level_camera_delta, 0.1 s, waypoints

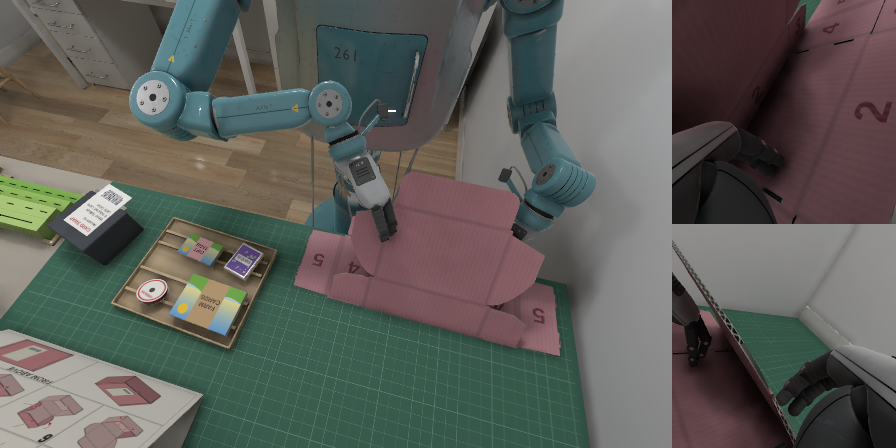R 89 494 313, 25 97 -7, 29 -14 -95, 59, tips 15 9 124, 21 83 125, 4 84 125. L 322 610 273, 6 100 3, 70 -7 72, 96, tips 15 12 123, 21 -106 124, 4 -107 124. Base. Camera 630, 1 86 52, 100 -1 0

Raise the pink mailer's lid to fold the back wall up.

R490470440506524479501t500500500i500499500m500499500 L502511503506500498500t500500500i500500500m500501502 B500500500
